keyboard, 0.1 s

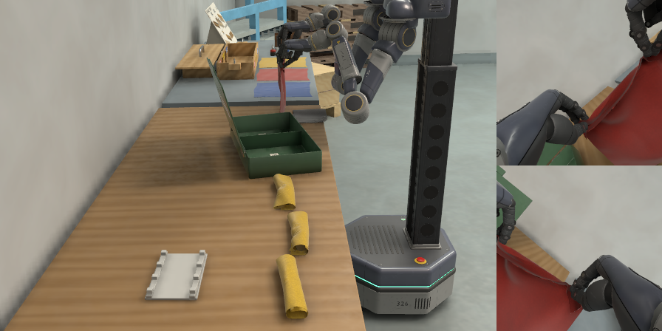R 126 450 2332, -50 87 -6, -86 -50 -11, 0, tips 16 41 124, 23 47 125, 7 51 126, -10 43 56, -22 42 51. L 115 478 2136, -48 87 12, 84 50 -22, 0, tips 19 -44 123, 26 -55 126, 8 -50 123, -10 -43 56, -22 -42 51. Base. Camera 1542, -1 38 92, 100 4 0

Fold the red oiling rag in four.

L> r1 s1
